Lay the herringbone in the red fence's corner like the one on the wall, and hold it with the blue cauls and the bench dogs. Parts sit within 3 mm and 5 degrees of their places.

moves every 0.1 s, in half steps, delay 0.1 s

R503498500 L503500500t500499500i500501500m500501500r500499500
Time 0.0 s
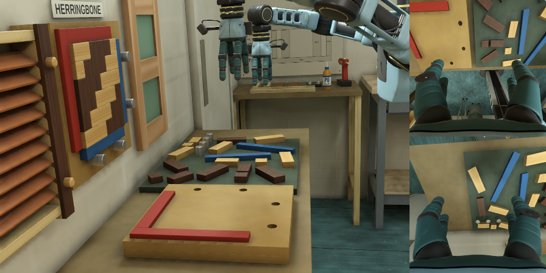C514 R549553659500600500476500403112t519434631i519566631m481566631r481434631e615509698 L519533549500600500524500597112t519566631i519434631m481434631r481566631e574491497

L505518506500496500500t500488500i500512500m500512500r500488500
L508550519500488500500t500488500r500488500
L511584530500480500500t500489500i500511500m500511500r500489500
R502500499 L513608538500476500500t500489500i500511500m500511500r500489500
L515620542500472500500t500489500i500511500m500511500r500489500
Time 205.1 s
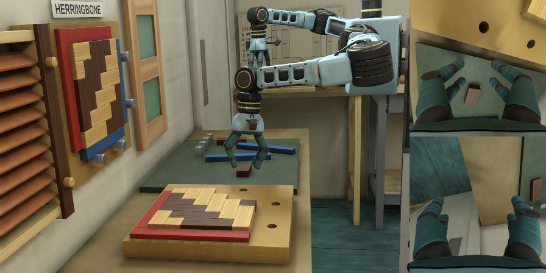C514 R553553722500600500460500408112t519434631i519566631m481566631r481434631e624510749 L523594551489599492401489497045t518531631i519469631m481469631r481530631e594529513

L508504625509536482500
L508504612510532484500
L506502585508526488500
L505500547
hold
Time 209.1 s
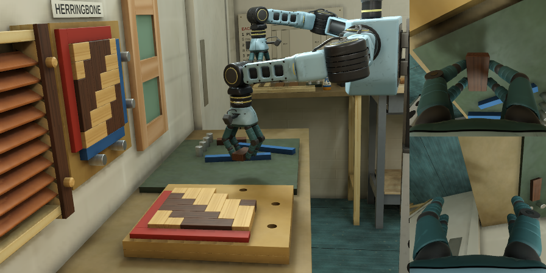C514 R553553722500600500460500408112t519434631i519566631m481566631r481434631e624511749 L523592564500600501417500556031t518523630i519476631m481476631r481523630e583528516

L500500426497546500500e535510490
L500500426497546500500e529506492
L500500426500546500500e526506494
L498498427500546500500
L498498427498546501500
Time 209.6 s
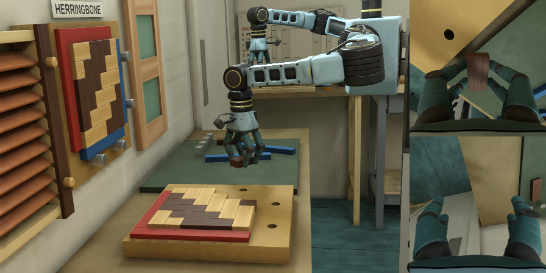C514 R553553722500600500460500408112t519434631i519566631m481566631r481434631e624510749 L522592548500600500441500581031t518523630i519476631m481476631r481523630e591529514

L498498427498546501500
L498498427498548501500
L498498427498546501500
L498498427498546501500
L501500428498546501500e507506499
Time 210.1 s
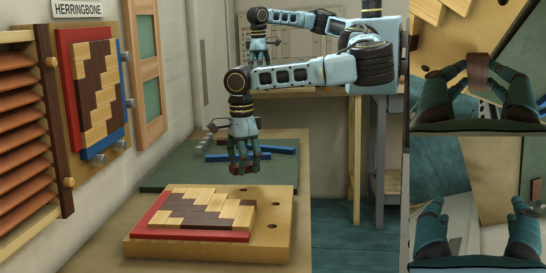C514 R553553722500600500460500408112t519434631i519566631m481566631r481434631e624510749 L521592532500600501472500596031t518523630i519476631m481476631r481523630e595529513

L501498428500546500500e507508499
L501498428500546500500
L498498427498546501500
L497498433498544501500
L499498454497532500500
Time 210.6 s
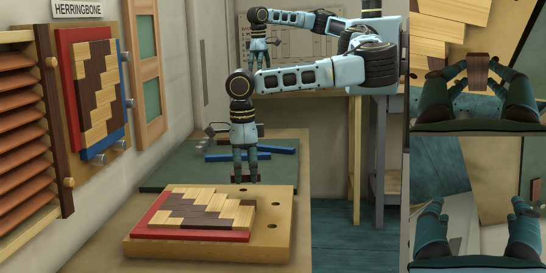C514 R553553722500600500460500408112t519434631i519566631m481566631r481434631e624510749 L521592516500600501506499600031t518523630i519476631m481476631r481523630e597530513

L501498476
hold
hold
hold
L501520502500500503500
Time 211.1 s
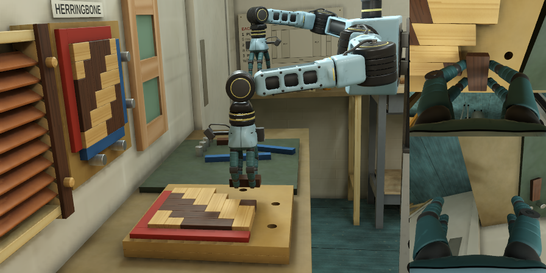C514 R553553722500600500460500408112t519434631i519566631m481566631r481434631e624510749 L520592510501600500520500598031t518523630i519476631m481476631r481523630e596529513

L500544503
L500556503
L500550503
L501532502
L503514500
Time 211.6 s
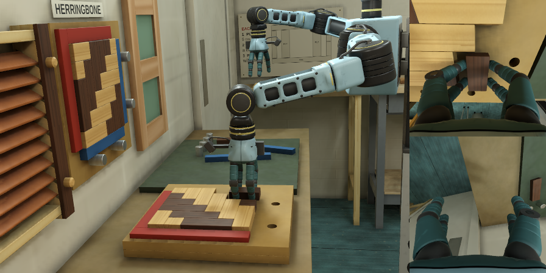C514 R553553722500600500460500408112t519434631i519566631m481566631r481434631e624510749 L520601510500600500520500598031t518523630i519476631m481476631r481523630e595529513

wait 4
Lt500496499i500507498m500506498r500494498
Lt501500500i500501500m500499500r500501500
Lt500502500i500498500m500498500r500502500
L504498502497502500500t500504500i500496500m500496500r500504500
L504492502484502503500m500497500r500503500e507504499
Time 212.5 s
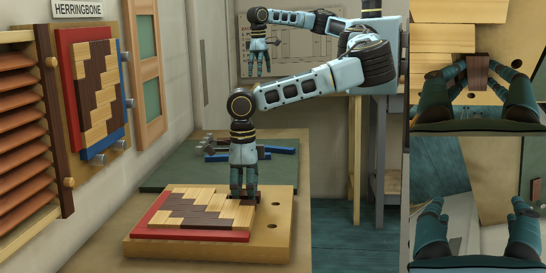C514 R553553722500600500460500408112t519434631i519566631m481566631r481434631e624510749 L520602510500600500520500598034t519525631i519475631m481475631r481525630e595529513

L503486503469502507500r500502500
L501480504459500510500
L501480502456500509500t500501500i500499500m500499500r500501500
L494486489468500508500
L486494476483500504500
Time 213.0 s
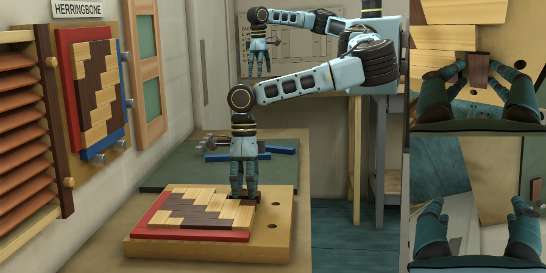C514 R553553722500600500460500408112t519434631i519566631m481566631r481434631e624510749 L520600510495598479520521596040t518528631i519472631m481472631r481528630e597529513

L484498467
L488498469
L495498478
hold
hold
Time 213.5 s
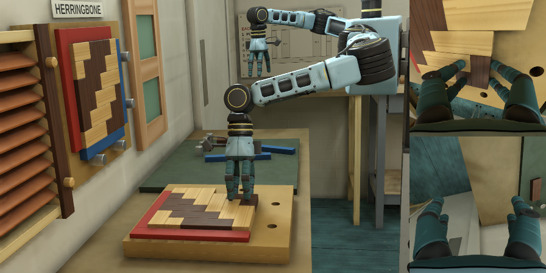C514 R553553722500600500460500408112t519434631i519566631m481566631r481434631e624510749 L517599505494596472520528594042t518529631i519471631m481472631r481530631e594528513

Lt500499500r500498500
Lt500498500i500504500m500504500r500496500
Lt500494499i500509498m500509498r500491498
L504498502t500497499i500504499m500504499r500495499
L503498507t500501500i500497500m500497500r500501500
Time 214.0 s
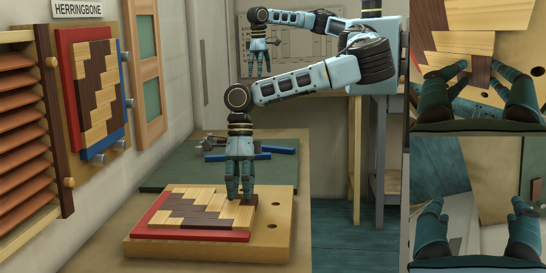C514 R553553722500600500460500408112t519434631i519566631m481566631r481434631e624510749 L517599505494596472520529594037t518529631i519476630m481476630r481530631e594528513

L505484519t500503500i500493501m500493501r500503500
L504460537e503506500
L505450567503500500500t500501500i500495500m500495500r500501500
L503462600504498499500i500497500m500497500
L503482626507498499500
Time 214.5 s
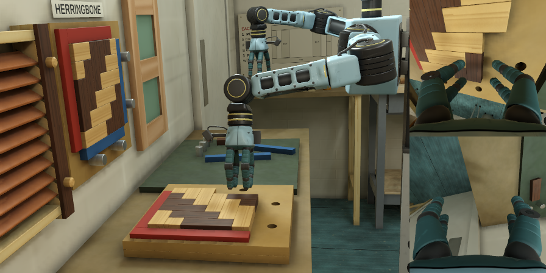C514 R553553722500600500460500408112t519434631i519566631m481566631r481434631e624510749 L517593512494596473520528594046t518532631i519470631m481470631r481532630e595528513

L502496637509498498500
L503500641509496498500
L505502640509496498500
L506502641509496498500
L506502641509498498500r500500501
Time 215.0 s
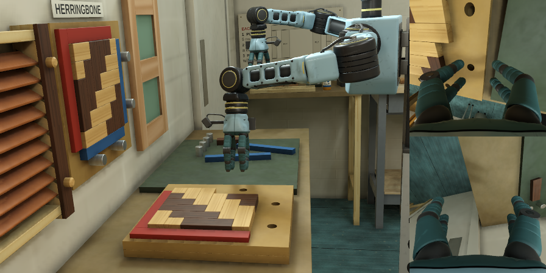C514 R553553722500600500460500408112t519434631i519566631m481566631r481434631e624510749 L517592540495597477518524596046t518532631i519469631m481469631r481531630e587527515

L504502643509498498500
L506502641509498498500
L506502641510496500500
L506500641510496500500
Re499500498 L505502640510496500500e415490563
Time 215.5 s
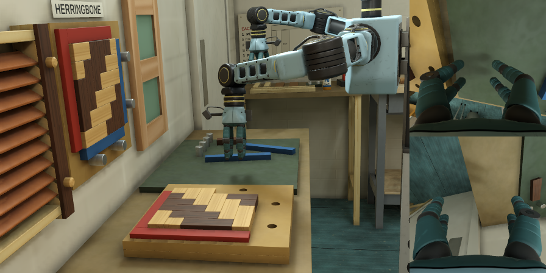C514 R553553722500600500460500408112t519434631i519566631m481566631r481434631e624510749 L517593571496598482516518597046t518532631i519469631m481469631r481531631e571526522

L505502640509498498500
L503500638509498498500
L505500640509498498500
L505502640510496500500
L505502640510496500500
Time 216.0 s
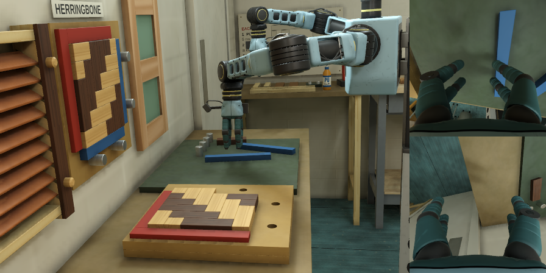C514 R553553722500600500460500408112t519434631i519566631m481566631r481434631e624510749 L518593600498599487514513598046t518532631i519469631m481469631r481531631e553524537

L503500641510496500500e443500605
L505502640509498498500e449498613
L503500641510498500500
L503502641510498500500
L503500638510496500500
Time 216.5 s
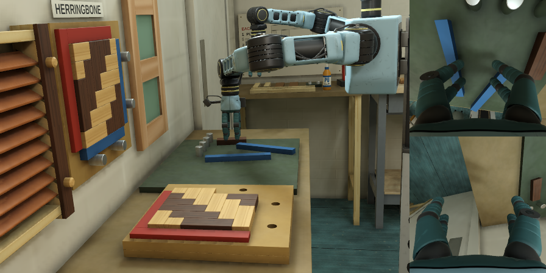C514 R553553722500600500460500408112t519434631i519566631m481566631r481434631e624510749 L518594631499600493512507599046t518532631i519469631m481469631r481531631e541524560

L503502638510496500500
L503500628510498500500
L503502616508498501500
L502500586507498499500
L500500548
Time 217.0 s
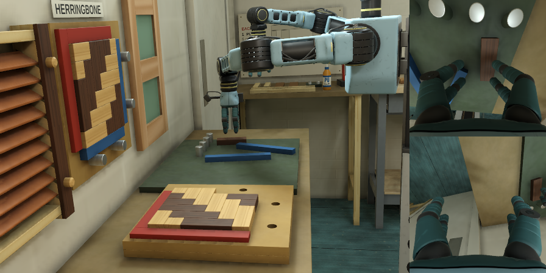C514 R553553722500600500460500408112t519434631i519566631m481566631r481434631e624510749 L519595658500600498510502600046t518532631i519469631m481469631r481531631e538526584

hold
hold
hold
L500498497501500502500
L502498499
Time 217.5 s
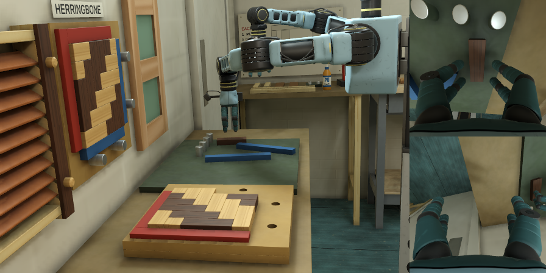C514 R554553722500600500460500408112t519434631i519566631m481566631r481434631e625510749 L519595662501600500509500600046t518532631i519469631m481469631r481531631e539527589

hold
L503504497
L502528496
L502554493
L502566493
L501560494
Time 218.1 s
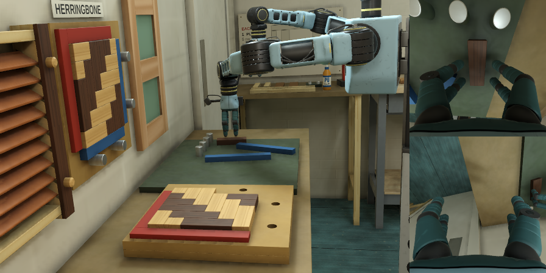C514 R554553722500600500460500408112t519434631i519566631m481566631r481434631e625510749 L519600662500600500509500600046t518532631i519469631m481469631r481531631e539529589

L503538497
L503518497
hold
hold
hold
hold
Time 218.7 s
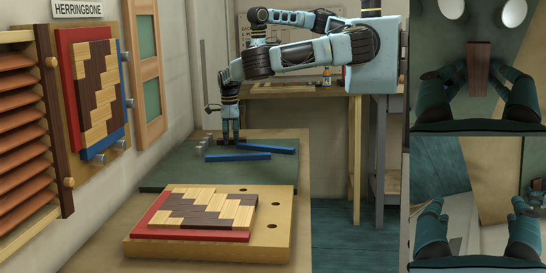C514 R553553722500600500460500408112t519434631i519566631m481566631r481434631e625510749 L519607662500600500509500600046t518532631i519469631m481469631r481531631e539532590

hold
L500498497
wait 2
Lt500496501i500505501m500504501r500495500
hold
Lt500495500i500505500m500505500r500494499
L502500499500502500500t500495500i500506500m500505500r500494500
Lt500498499i500503499m500503499r500497499
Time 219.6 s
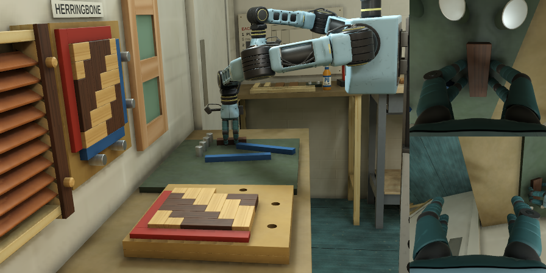C514 R553553722500600500460500408112t519434631i519566631m481566631r481434631e625510749 L519607662500600500509500600037t518527631i519474631m481473631r481526631e539532590

L503494497t500495499i500508498m500507498r500493498
L502462496t500493498i500512497m500512497r500488497
L501428489t500491498i500513496m500513497r500487497
L501414456t500492498
L502422419
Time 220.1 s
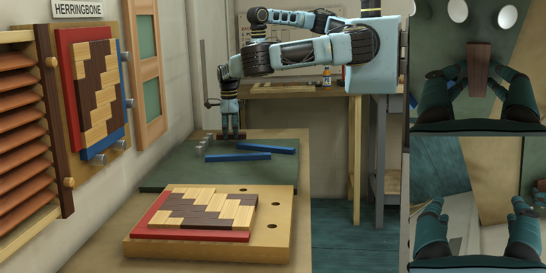C514 R553553722500600500460500408112t519434631i519566631m481566631r481434631e625510749 L519600661500600500510500600031t518524631i519477631m481476631r481523631e539530589

L500450382500502500500e499468388
L501476364r500488496e509480374
Re495500497 L500492354499504498500e523488372
L500498354e532498374
L500500354e543500378
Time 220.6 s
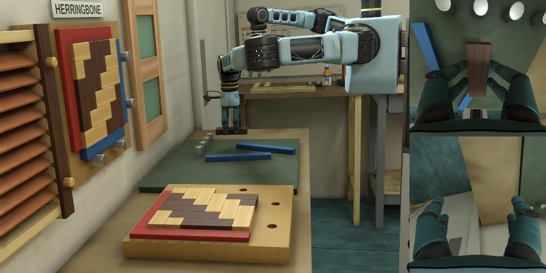C514 R553553722500600500460500408112t519434631i519566631m481566631r481434631e625509749 L518592636499600501512499599031t518524631i519477631m481476631r481523631e540524566

L500500354499502498500e553502383
L500500354497504500500e562500389
L500500354
L500500354
L502500352499502498500
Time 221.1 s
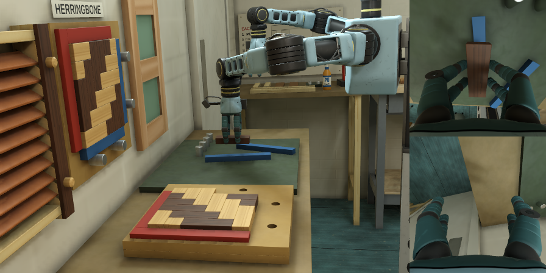C514 R553553722500600500460500408112t519434631i519566631m481566631r481434631e625509749 L518591605499600501514500599031t518524631i519477631m481476631r481523631e551524540

L502500352499504498500
L502500352
L500500354
L500500354497502500500
L500500354497504500500
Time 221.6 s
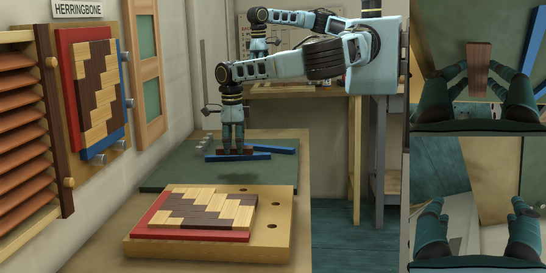C514 R553553722500600500460500408112t519434631i519566631m481566631r481434631e624509749 L517592574500600501515499599031t518524631i519477631m481476631r481523631e571526522

L502500355
L502498355e568508476
L502498355500502500500e559510481
L500498356500504500500e550512486
L501500358
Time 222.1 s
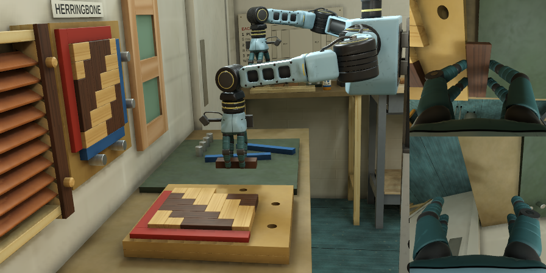C514 R553553722500600500460500408112t519434631i519566631m481566631r481434631e624510749 L517592543500600501518499598031t518524631i519477631m481476631r481523631e587527515

L503500372
L500498392
L502498432
L501496466
hold
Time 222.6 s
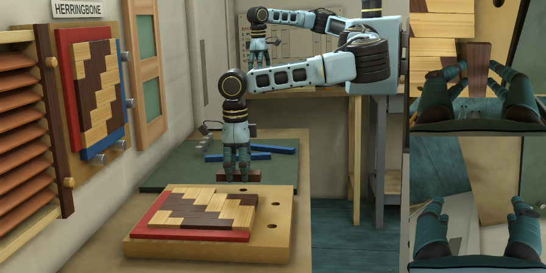C514 R553553722500600500460500408112t519434631i519566631m481566631r481434631e624509749 L517592520500600501519499598031t518524631i519477631m481476631r481523631e593528513

L503496500498502501500
hold
hold
hold
hold
hold
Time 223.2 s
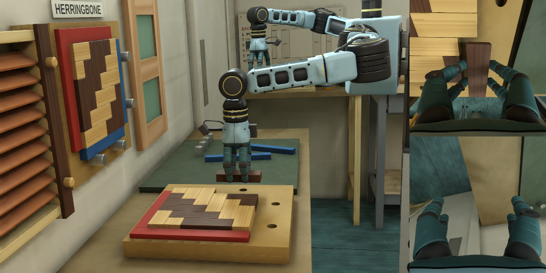C514 R553553722500600500460500408112t519434631i519566631m481566631r481434631e624509749 L517592520500600500520500598031t518524631i519477631m481476631r481523631e593528513

L503498503
hold
L503498503
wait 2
L503522503500498500500
L504544505497496500500
L504556505
L503550503
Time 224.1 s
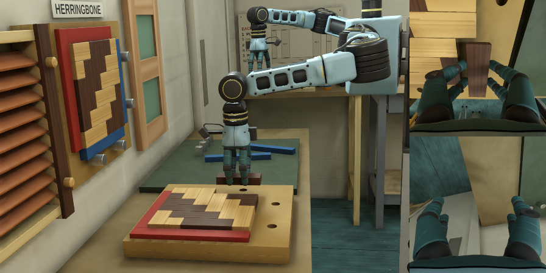C514 R553553722500600500460500408112t519434631i519566631m481566631r481434631e624509749 L517595520500600500519500598031t518524631i519477631m481476631r481523631e592527514

L503530500
hold
hold
hold
hold
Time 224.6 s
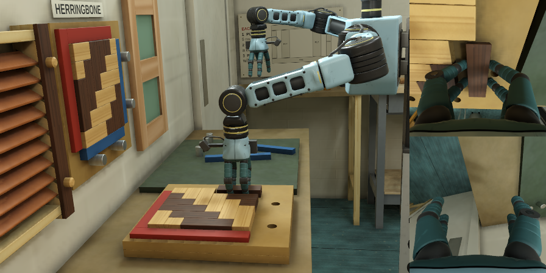C514 R553553722500600500460500408112t519434631i519566631m481566631r481434631e624509749 L517602520500600499518501598031t518524631i519477631m481476631r481523631e591527514

hold
Lt500496499i500506498m500506498r500494498
Lt500499500i500499500m500499500r500499500
Lt500502500i500498500m500498500r500502500
L503498503498500501500t500504500i500497500m500497500r500504500
L503494503485500504500
L503490503471500505500m500498500
L503484503459500510500i500498500m500498500r500502500e503502500
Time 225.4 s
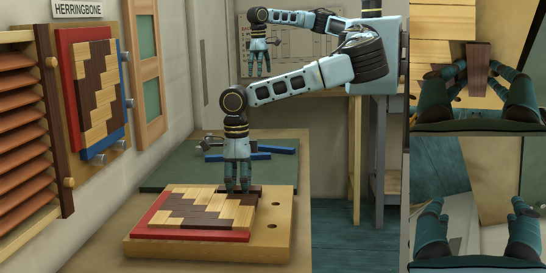C514 R553553722500600500460500408112t519434631i519566631m481566631r481434631e624509749 L517602520499600495518505598038t518528631i519473631m481473631r481527631e591527514

L500482503456502509500t500501500i500498500
L492486491468500508500
L484492477483500504500
L485498468
L489500470
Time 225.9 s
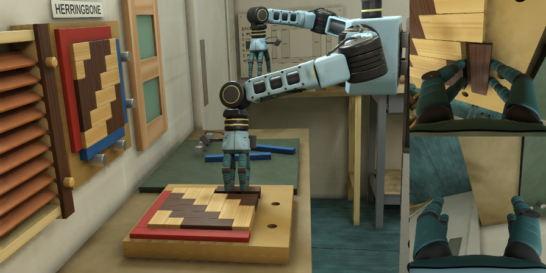C514 R553553722500600500460500408112t519434631i519566631m481566631r481434631e624510749 L515599518494596472517528594041t518529631i519472631m481471631r481529631e590527514

L497498480
hold
hold
hold
hold
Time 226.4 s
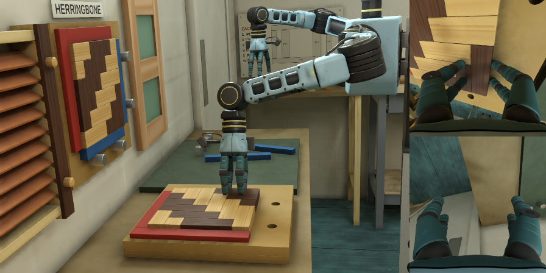C514 R553553722500600500460500408112t519434631i519566631m481566631r481434631e624510749 L514599514494596472517528594042t518530631i519471631m481471631r481529631e590527514

hold
L504498505
L506492513
L509472531500502500500t500498500
L514452550502502499500t500499500
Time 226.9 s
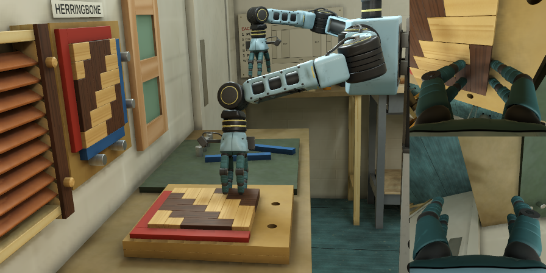C514 R553553722500600500460500408112t519434631i519566631m481566631r481434631e624510749 L514599515494596472517529594042t518529631i519471631m481471631r481529631e590527514

L522454582503506497500
L531472609507508497500t500501500
L534492629509512495500
L536500635511512494500e473502508
L538502636511512494500e466506512
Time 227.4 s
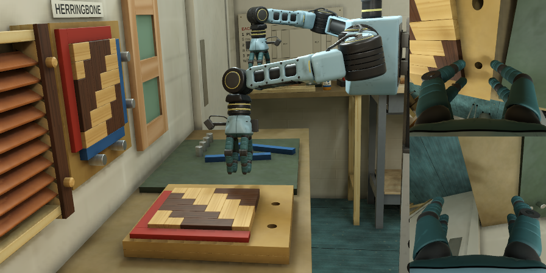C514 R553553722500600500460500408112t519434631i519566631m481566631r481434631e624510749 L519592535494597476523525594042t518529631i519471631m481471631r481529631e590526514

L538502636511512494500
L538502636509512495500
L538504636511512494500
L539504638511512494500
L539504638511512494500
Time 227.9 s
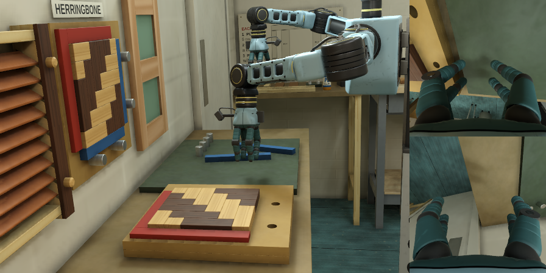C514 R553553722500600500460500408112t519434631i519566631m481566631r481434631e624509749 L526593564496598482532518593042t518529631i519471631m481471631r481529631e581526517

L539504638512514496500
L536502638510514497500
L538502636512512496500
L538502636512512496500e412496576
L539504638512512496500e415494583
